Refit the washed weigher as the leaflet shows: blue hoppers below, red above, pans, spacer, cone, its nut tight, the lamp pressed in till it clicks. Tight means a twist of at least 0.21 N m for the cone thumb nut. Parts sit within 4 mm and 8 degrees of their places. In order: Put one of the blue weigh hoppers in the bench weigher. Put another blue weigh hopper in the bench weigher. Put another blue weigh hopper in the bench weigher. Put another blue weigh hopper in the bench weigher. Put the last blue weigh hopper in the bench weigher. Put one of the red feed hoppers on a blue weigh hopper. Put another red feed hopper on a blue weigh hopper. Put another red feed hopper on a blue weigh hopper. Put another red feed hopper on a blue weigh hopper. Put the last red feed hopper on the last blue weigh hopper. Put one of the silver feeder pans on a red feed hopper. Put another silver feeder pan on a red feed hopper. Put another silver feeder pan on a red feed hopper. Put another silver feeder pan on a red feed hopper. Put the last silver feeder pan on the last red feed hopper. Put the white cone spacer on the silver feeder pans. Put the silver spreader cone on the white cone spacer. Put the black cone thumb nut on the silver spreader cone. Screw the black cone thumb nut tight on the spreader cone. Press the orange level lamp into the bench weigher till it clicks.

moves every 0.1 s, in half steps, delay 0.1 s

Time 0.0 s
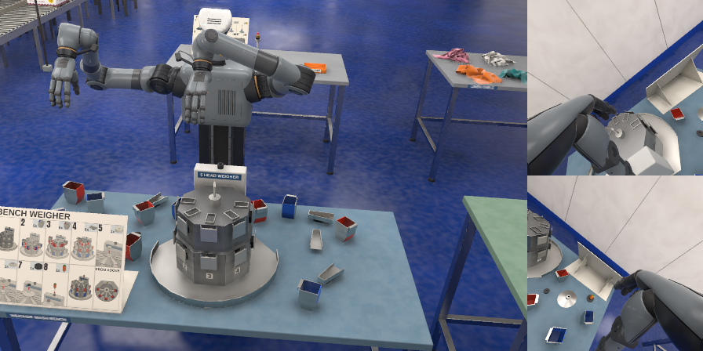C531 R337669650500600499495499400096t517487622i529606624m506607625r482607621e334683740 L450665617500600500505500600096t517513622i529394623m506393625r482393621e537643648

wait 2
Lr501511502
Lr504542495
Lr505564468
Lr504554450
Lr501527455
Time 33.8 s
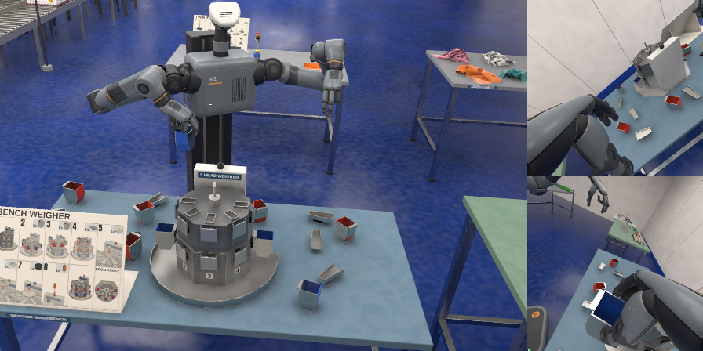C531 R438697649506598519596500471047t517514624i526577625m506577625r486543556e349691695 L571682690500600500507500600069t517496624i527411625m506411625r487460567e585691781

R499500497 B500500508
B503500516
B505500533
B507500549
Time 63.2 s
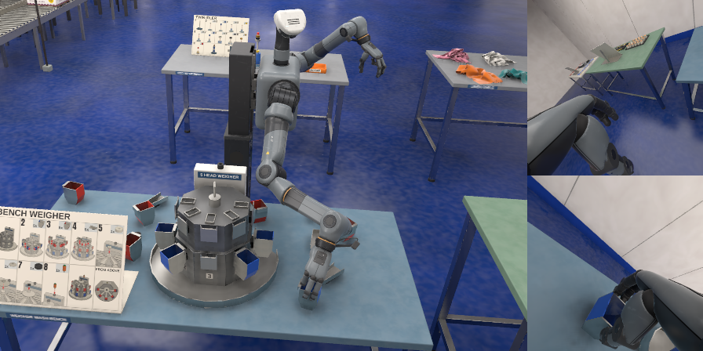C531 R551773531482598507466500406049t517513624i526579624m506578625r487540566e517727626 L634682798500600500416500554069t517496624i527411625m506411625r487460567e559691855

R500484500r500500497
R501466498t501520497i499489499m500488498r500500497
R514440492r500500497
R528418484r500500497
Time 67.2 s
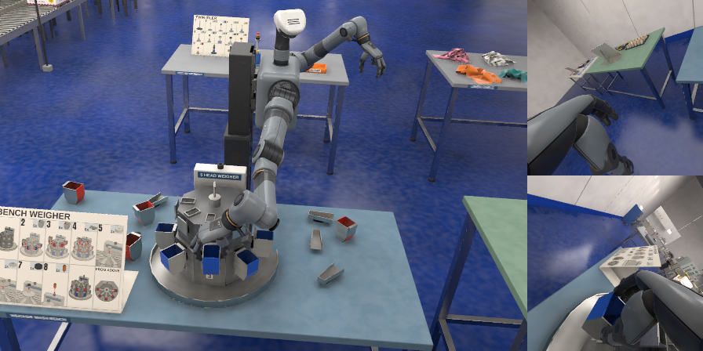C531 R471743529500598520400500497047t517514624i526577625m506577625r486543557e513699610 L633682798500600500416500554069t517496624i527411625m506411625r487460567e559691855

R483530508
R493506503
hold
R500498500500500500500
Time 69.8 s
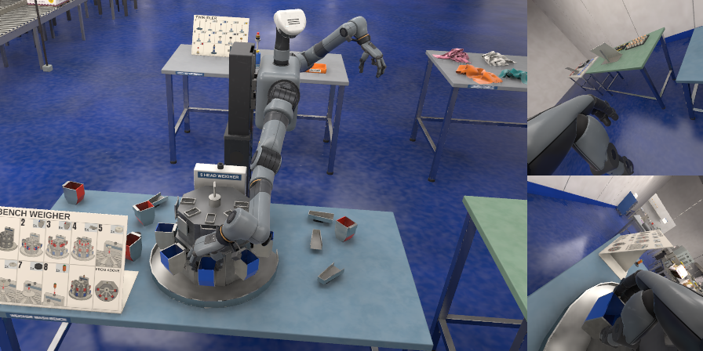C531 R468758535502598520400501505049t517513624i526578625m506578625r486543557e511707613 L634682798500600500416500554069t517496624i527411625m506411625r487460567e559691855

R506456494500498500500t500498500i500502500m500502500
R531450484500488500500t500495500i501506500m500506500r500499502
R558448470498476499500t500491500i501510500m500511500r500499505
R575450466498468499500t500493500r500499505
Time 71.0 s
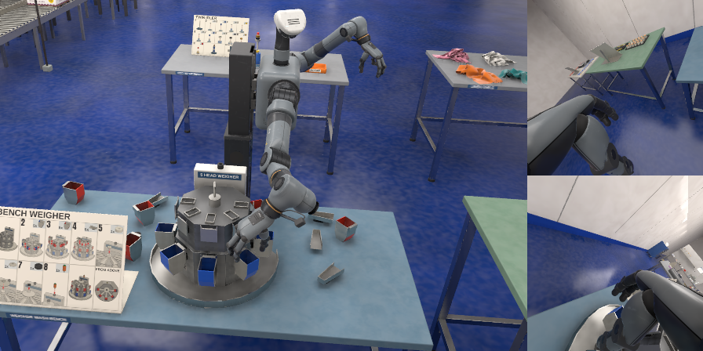C531 R500729521493599514411500454069t517504624i527589625m506589624r487540567e520707612 L634682798500600500416500554069t517496624i527411625m506411625r487460567e559691855

R581474505498462496500
R578476510498464496500
R579470513499464497500
R578466515499464497500
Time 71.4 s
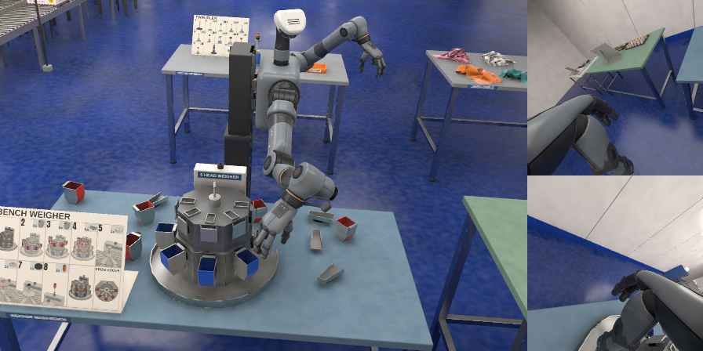C531 R519722520490599510430500429069t517504624i527589625m506589624r487540567e523711614 L634682798500600500416500554069t517496624i527411625m506411625r487460567e559691855

R578464515499464497500
R579460516499464497500
R582460519499464497500
R586466524500464496500
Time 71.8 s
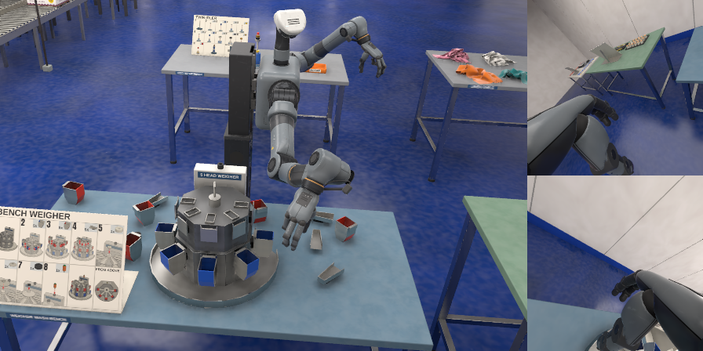C531 R534715523489599507449500414069t517504624i527589625m506589624r487540567e527713615 L634682798500600500416500554069t517496624i527411625m506411625r487460567e559691855

R587474527500468496500
R575484527499472497500
R558492524499480497500
R533498515501488498500
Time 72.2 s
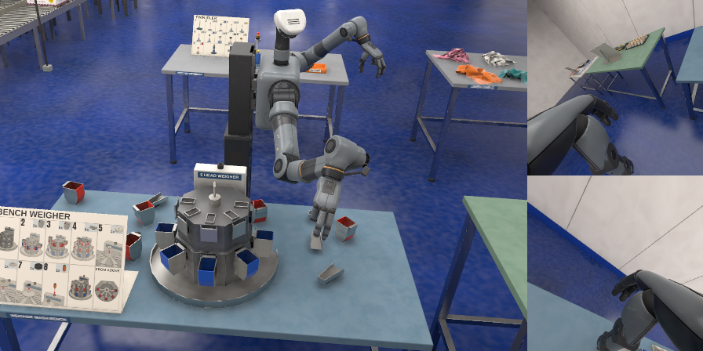C531 R554708529490599503475500403069t517504624i527589625m506589624r487540567e532714615 L634682798500600500416500554069t517496624i527411625m506411625r487460567e559691855

hold
hold
hold
hold
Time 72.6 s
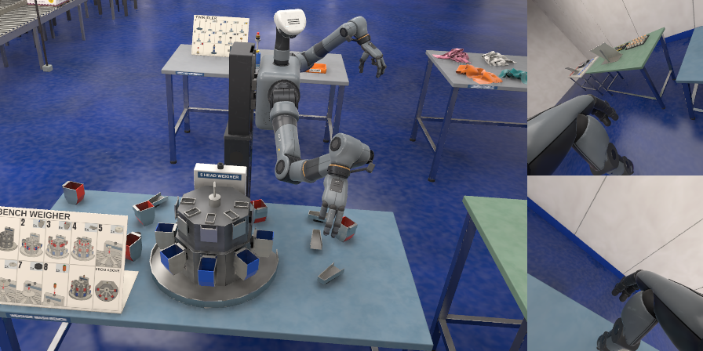C531 R559708531490599503480500402069t517504624i527589625m506589624r487540567e533714616 L634682798500600500416500554069t517496624i527411625m506411625r487460567e559691855

hold
R500496500 L500498500
R500488500e497486498 L500488500e500488500
R500476500e496474500 L500474500e500474500
R500462500e500462500 L499462502e500464500
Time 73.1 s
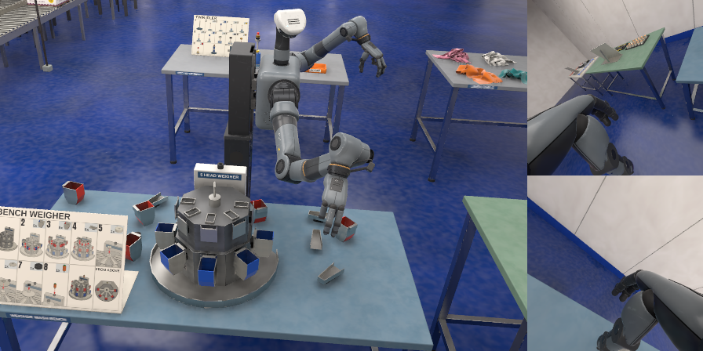C531 R559707531490599503480501402069t517504624i527589625m506589624r487540567e533713616 L634681798500600500416500554069t517496624i527411625m506411625r487460567e559690855

R500452500e503456499 L499454502e502456501
R500446500e502452497 L500448500e504450500
R500452500e501456498 L500452500e503454499
R500460500e500460500 L500458500e500458500
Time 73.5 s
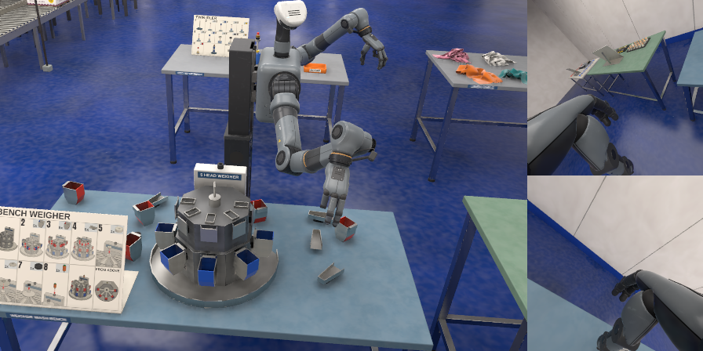C531 R559697530490599503480500402069t517504624i527589625m506589624r487540567e533704615 L634671798500600500416500554069t517496624i527411625m506411625r487460567e560681855

R500460500e500460500 L500460500e500460500
R500462500e499460502 L500462500e500462500
R500458500e500458500 L500458500e500458500
R500460500e499460502 L500460500e500458500
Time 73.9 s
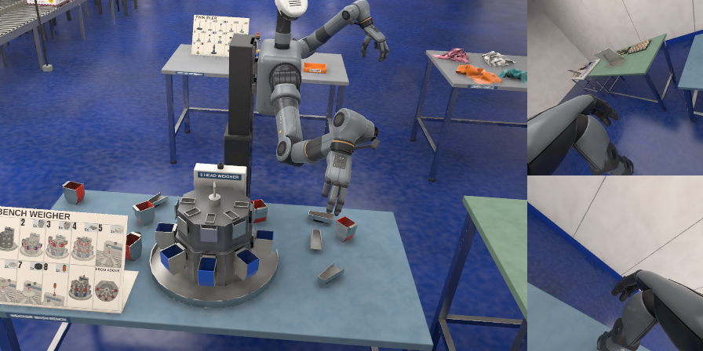C531 R559688530490599503480501402069t517504624i527589625m506589624r487540567e533695615 L634663798500600500416500554069t517496624i527411625m506411625r487460567e560672855

R500458500e500458500 L498458499e500458500
R500460500e499460502 L498460499e500460500
R500458500e500460500 L500458500e500458500
R499460502e500462500 L499460502e500460500
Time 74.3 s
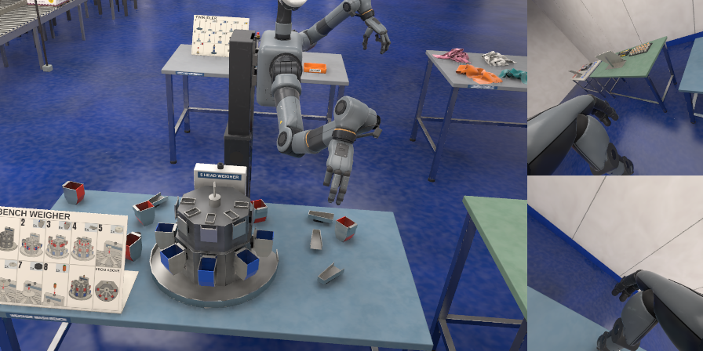C531 R559679530490599503480501402069t517504624i527589625m506589624r487540567e533686615 L634653798500600500416500554069t517496624i527411625m506411625r487460567e560663855

R499462502e500462500 L499462502e500462500
R500464500e499462502 L500464500e498464499
R500470500e498464503 L500470500e496466500
R500482500e498476503 L500482500e496478500
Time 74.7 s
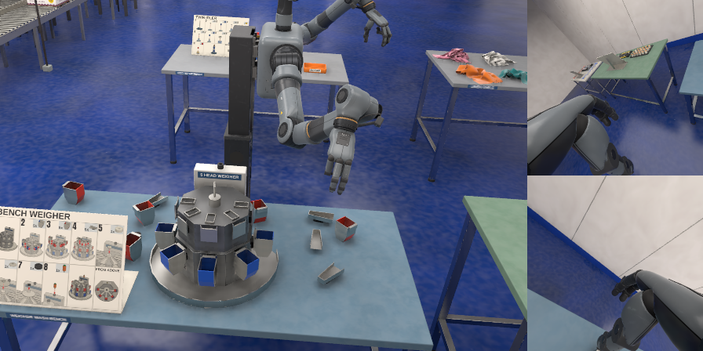C531 R559671531490599503480501402069t517504624i527589625m506589624r487540567e533678615 L634645798500600500416500554069t517496624i527411625m506411625r487460567e560654855

hold
hold
hold
hold
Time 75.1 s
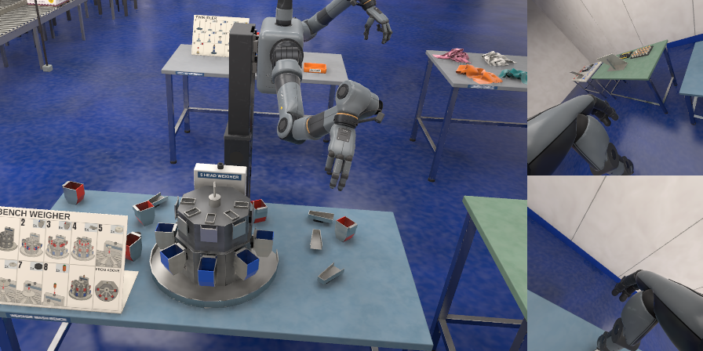C531 R559669531490599503480501402069t517504624i527589625m506589624r487540567e533675616 L633643798500600500416500554069t517496624i527411625m506411625r487460567e559652855

hold
B499500499
B493500495
B483500488
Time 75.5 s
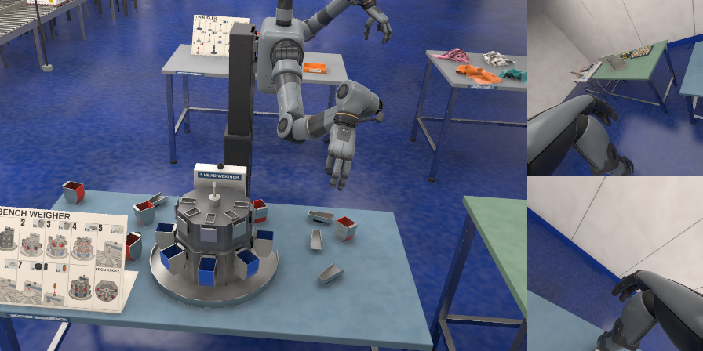C531 R558669530490599503479501402069t517504624i527589625m506589624r487540567e533675616 L633643798500600500416500554069t517496624i527411625m506411625r487460567e559652855

B474500480
R485498498 L488494497 B465501473
B456501466
B448502461
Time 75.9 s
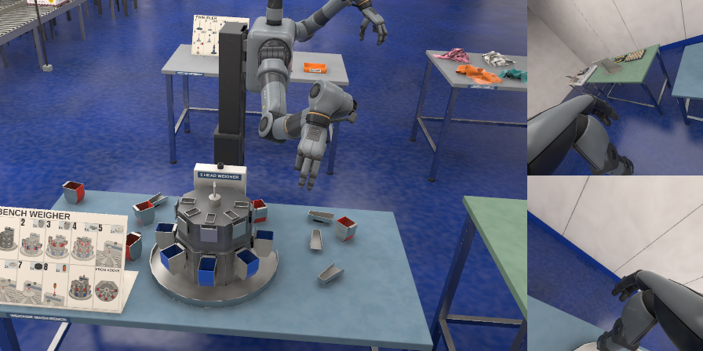C531 R533669529490599503473500404069t517504624i527589625m506589624r487540567e517675616 L625643791500600500420500559069t517496624i527411625m506411625r487460567e555652853

B443502458
B437503455
B434503453
R497498503 B431503451
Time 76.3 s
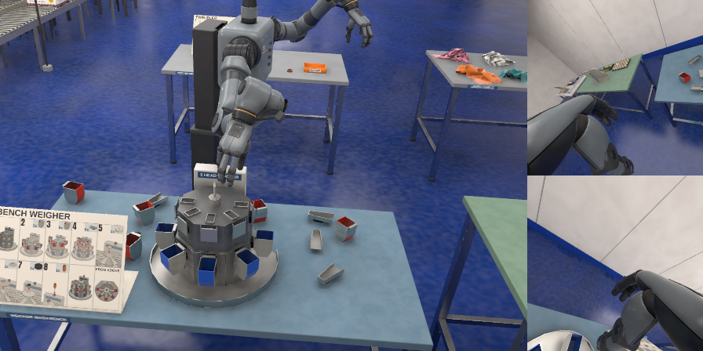C531 R480669531491599505461501408069t517504624i527589625m506589624r487540567e477675619 L606643778500600500428500569069t517496624i527411625m506411625r487460567e546652850

B431503451
B431503451
B433503451
B437503454
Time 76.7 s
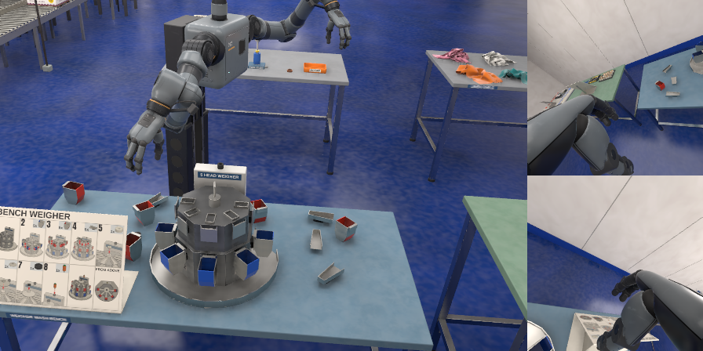C531 R420669542492599506448501415069t517504624i527589625m506589624r487540567e431675629 L582643768500600500439500579069t517496624i527411625m506411625r487460567e533652847

B441503458
B449502464
B455502470
R508498499 B463501475
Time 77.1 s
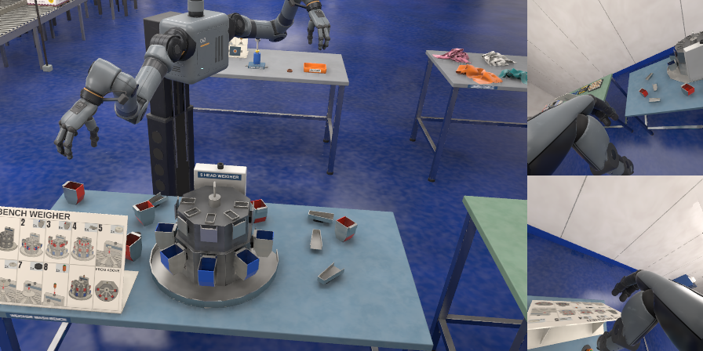C531 R377669556493600507438501421069t517504624i527589625m506589624r487540567e393675643 L563642762500600500449500586069t517496624i527411625m506411625r487460567e523652846

B472501481
R506500498 B483501488
R510500496 L508502498 B492501494
hold
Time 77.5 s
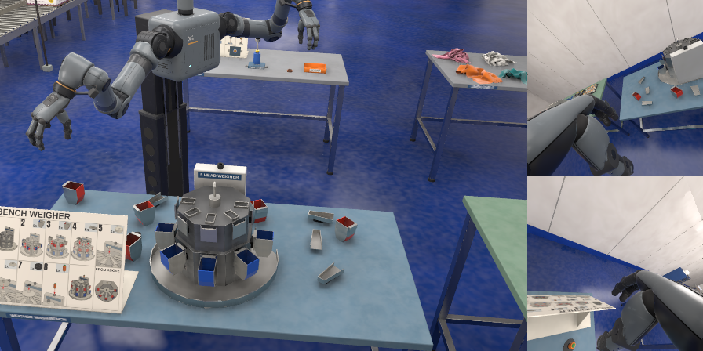C531 R353668566493600507433501425069t517504624i527589625m506589624r487540567e375675652 L551642761500600500454500589069t517496624i527411625m506411625r487460567e517652847

hold
hold
hold
R494500502
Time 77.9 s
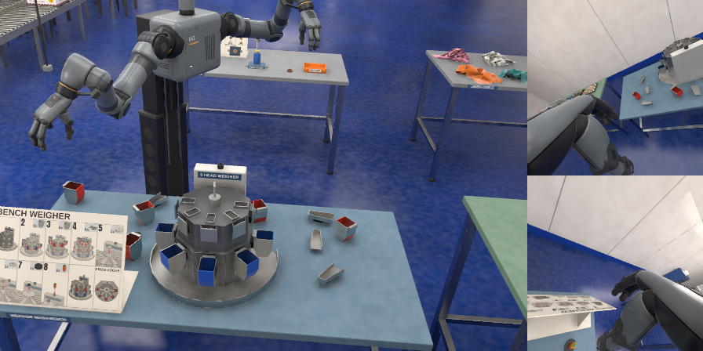C531 R355668565493599507434500425069t517504624i527589625m506589624r487540567e375675652 L553643760500600500454500589069t517496624i527411625m506411625r487460567e517652847

hold
hold
hold
L502502500
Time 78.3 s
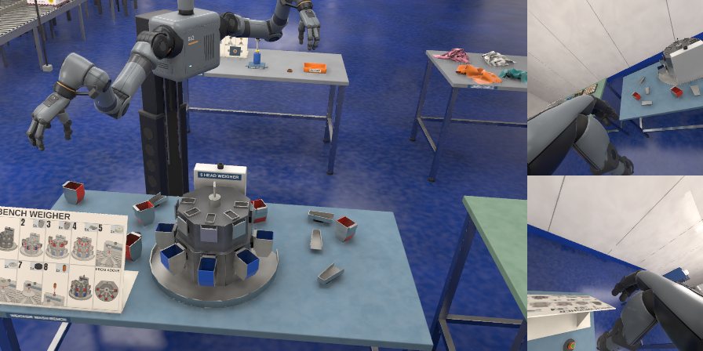C531 R354669566493599507433501425069t517504624i527589625m506589624r487540567e374675652 L552643760500600500454500589069t517496624i527411625m506411625r487460567e517652847

B500500500
R514514500 L498498502
R536534501
R556552501
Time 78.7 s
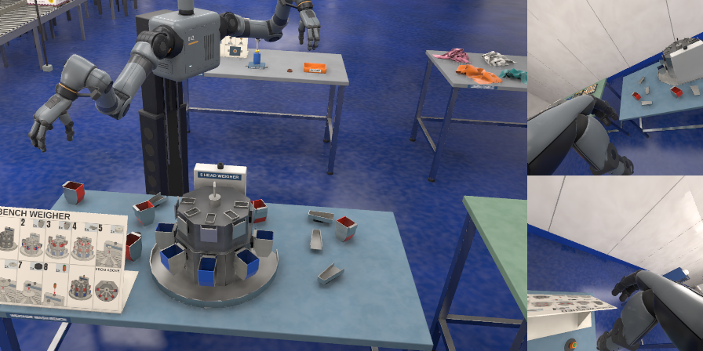C531 R356671566493599507433501425069t517504624i527589625m506589624r487540567e375675653 L552643761500600500454500589069t517496624i527411625m506411625r487460567e517652847

R570564502
R578572504
R578576508 L500500500
R578576514
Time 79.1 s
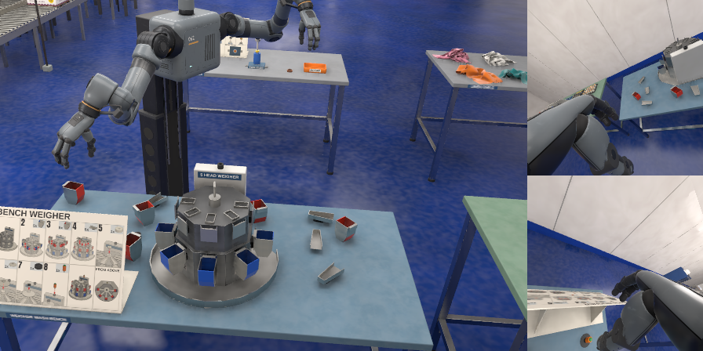C531 R371685566493599507433500425069t517504624i527589625m506589624r487540567e380683657 L553643760500600500454500589069t517496624i527411625m506411625r487460567e517652847

R578576518
R576576522500494498500
R573576526500486498500e511538544
R567574532500476498500
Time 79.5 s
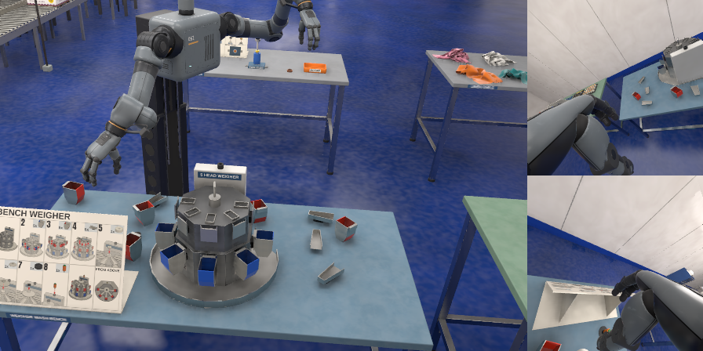C531 R388701570493600507436501423069t517504624i527589625m506589624r487540567e387692663 L553643760500600500454500589069t517496624i527411625m506411625r487460567e517652847

R563574536498466498500
R557572539498462496500
R551570541500462496500
R543568541500464496500
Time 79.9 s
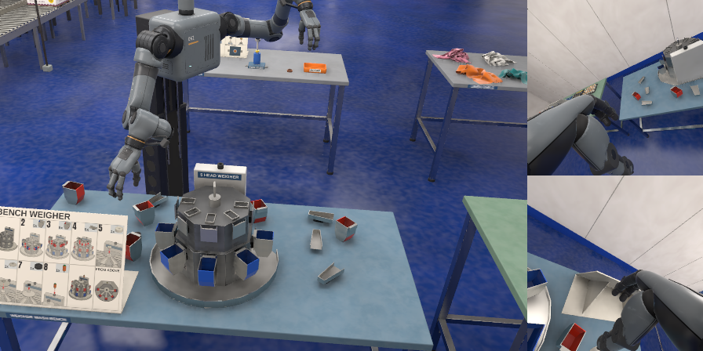C531 R401717578493600504457500410069t517504624i527589625m506589624r487540567e386700676 L553643760500600500454500589069t517496624i527411625m506411625r487460567e517652847

R537568543498464496500
R529568545498462496500
R519568544500462496500e461506559
R511568546500462496500e455500557
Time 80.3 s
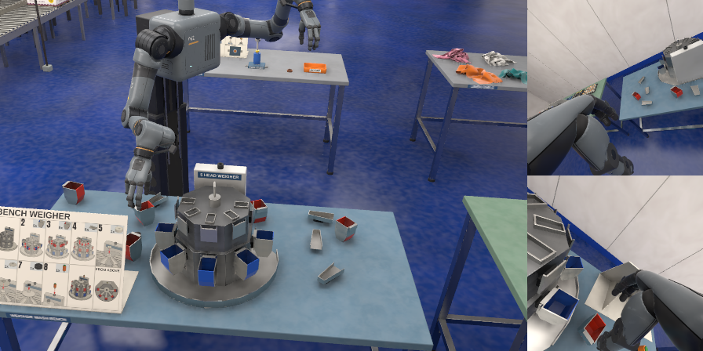C531 R409732587494600501483500401069t517504624i527589625m506589624r487540567e381705689 L553643760500600500454500589069t517496624i527411625m506411625r487460567e517652847

R503568548500462496500
R493564552500462496500
R487558558500464496500
R482550566502464496500
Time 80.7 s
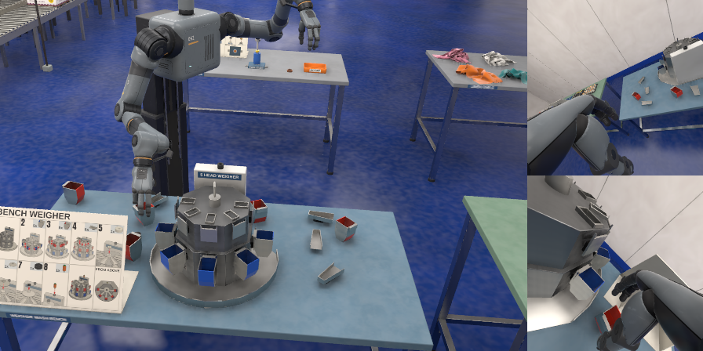C531 R409746597496600500511500401069t517504624i527589625m506589624r487540567e372704702 L553643760500600500454500589069t517496624i527411625m506411625r487460567e517652847

R480546574502462496500
R476538577500462496500
R472532581502462496500
R470526585502464496500
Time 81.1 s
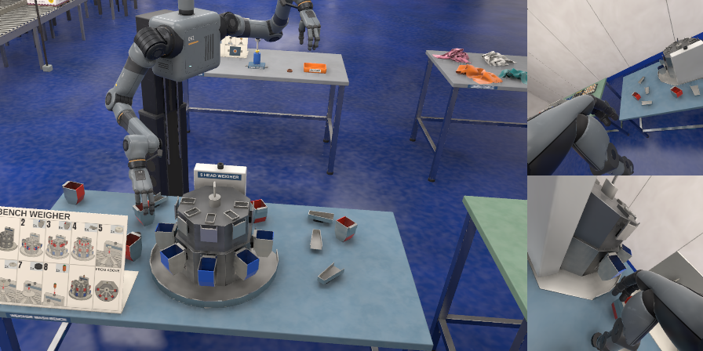C531 R405755613498600499539500408069t517504624i527589625m506589624r487540567e360698715 L553643760500600500454500589069t517496624i527411625m506411625r487460567e517652847

R470522587502464496500
R472516581502470498500
R476510567502476498500
R487506542502486498500
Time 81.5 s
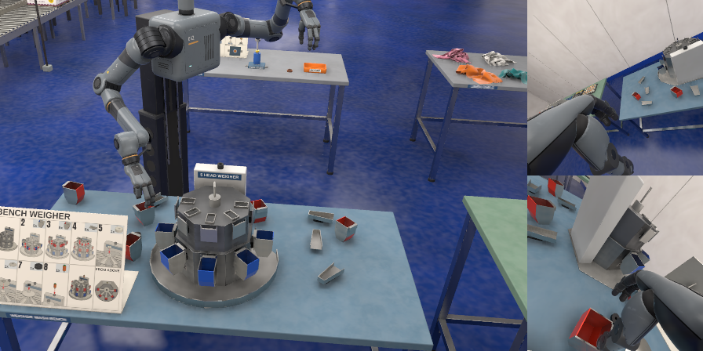C531 R399760631499600499560500420069t517504624i527589625m506589624r487540567e346686725 L552643761500600500454500589069t517496624i527411625m506411625r487460567e517652847

R496504514
hold
R500500498
hold
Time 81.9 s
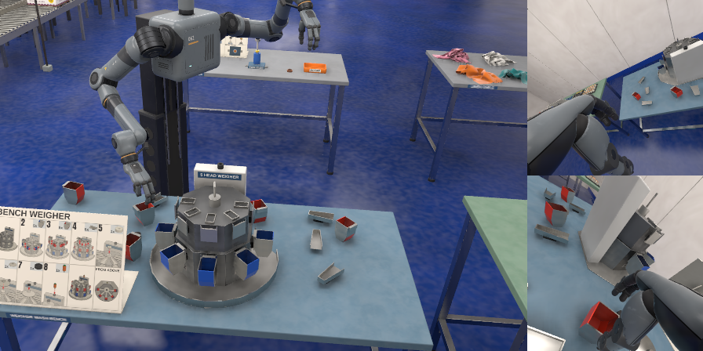C531 R398760635500600500563500422069t517504624i527589625m506589624r487540567e343682727 L553643760500600500454500589069t517496624i527411625m506411625r487460567e517652847

R500516498
R500538496502500500500
R500552496
R500554498
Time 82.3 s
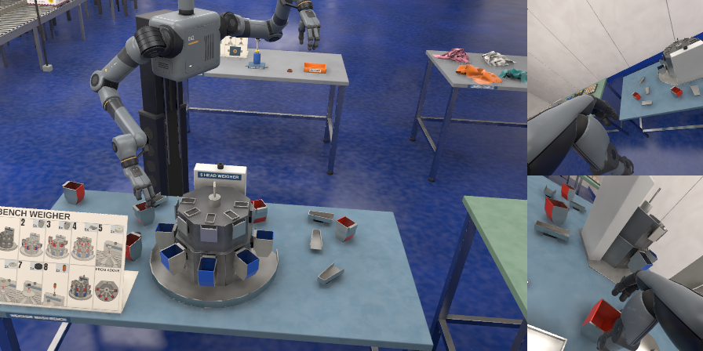C531 R398765634500600501563500422069t517504624i527589625m506589624r487540567e344683726 L553643761500600500454500589069t517496624i527411625m506411625r487460567e517652847

R500542500
R500524500
R500510500
hold
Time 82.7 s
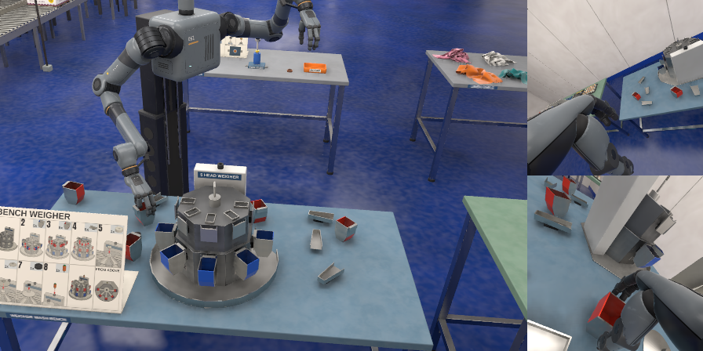C531 R398773634500600501563500422069t517504624i527589625m506589624r487540567e346686724 L553643760500600500454500589069t517496624i527411625m506411625r487460567e517652847

hold
Ri500499500m500498500
Rt500505500i499493500m500493500
Rt500510500i499489500m500488500
Rt500510500i499489500m500488500
Rt500510500i499489500m500488500
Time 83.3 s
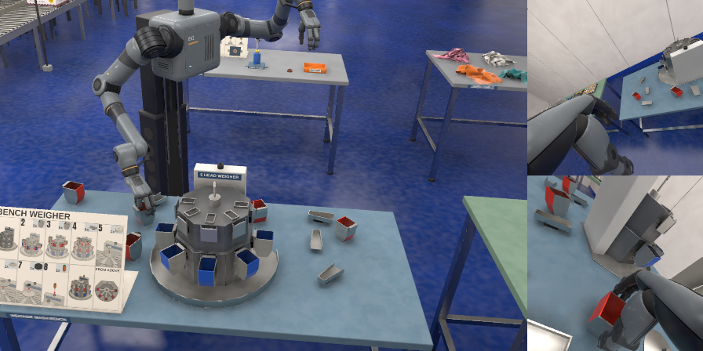C531 R398773634500600501563500422059t517507624i527583625m506583624r487540567e347687724 L553643760500600500454500589069t517496624i527411625m506411625r487460567e517652847

Rt500509500i500495500m500501500
Rt500501500i500499500m500499500
Rt501509499i500497499m500496499r500500498
Rt502515498i499492499m500490498r500500497
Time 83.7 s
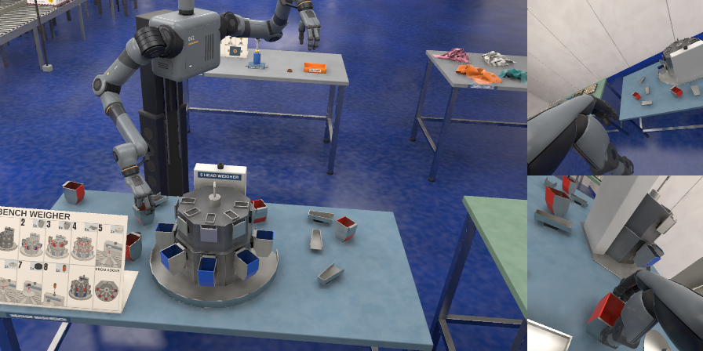C531 R398773634500600501563500422049t516512624i526578625m506578625r487540567e347687724 L553643760500600500454500589069t517496624i527411625m506411625r487460567e517652847

Rt502519497i499490498m500490497
R500498500t502521496i499488498m500488497r500500497
R500486500r500500497
R500470500
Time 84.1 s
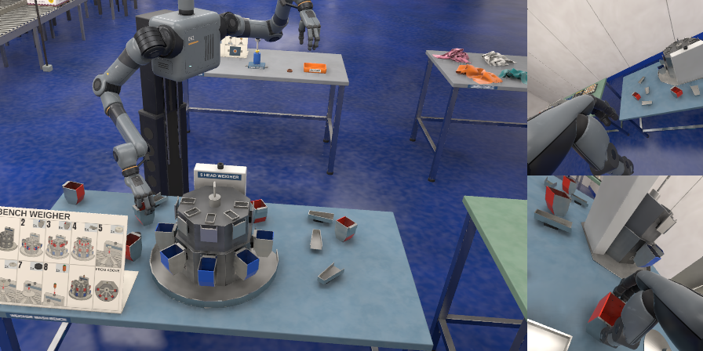C531 R398773634500600501563500422047t517513624i526576625m506576624r487540564e347687724 L553643760500600500454500589069t517496624i527411625m506411625r487460567e517652847

R508448488r500500497
R521426472
R533410463
R537406461r500501497
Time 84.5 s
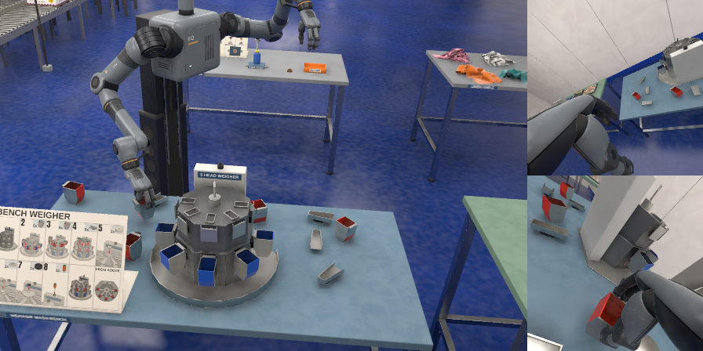C531 R400763631500600501563500422047t517513623i526576625m506576625r487540560e344684723 L552643761500600500454500589069t517496624i527411625m506411625r487460567e517652847

R539404461
R537404461
R541402459
R543404461t501521497r500501499
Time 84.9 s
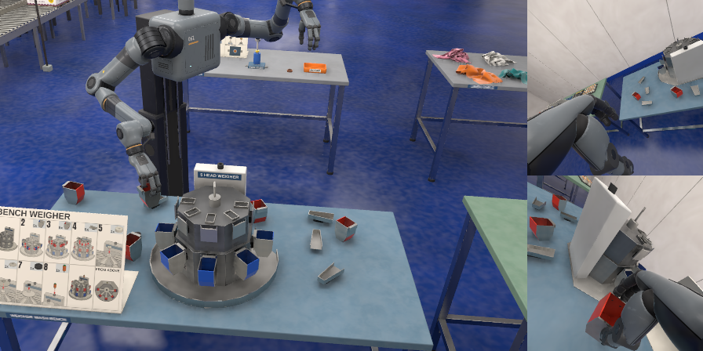C531 R408742623500600501563500422047t517513623i526576625m506576625r487541557e342684715 L553643760500600500454500589069t517496624i527411625m506411625r487460567e517652847

R545406461
R547408461
R553406463500502502500
R555410465500504502500
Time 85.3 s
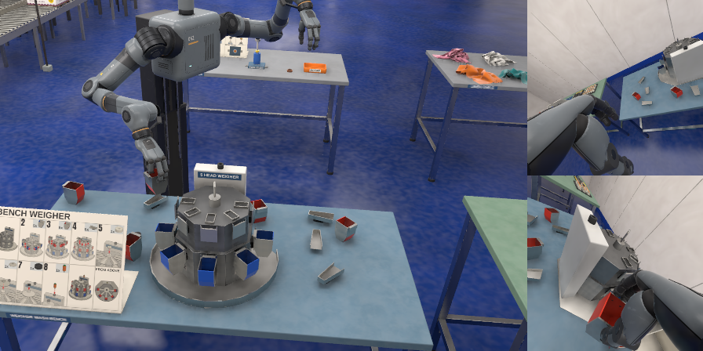C531 R418722614500600501563500422047t516513623i526576625m506576625r486542556e344684700 L553643760500600500454500589069t517496624i527411625m506411625r487460567e517652847

R559410465498510500500
R563414467500516500500
R571420472500520500500
R579426474498522500500
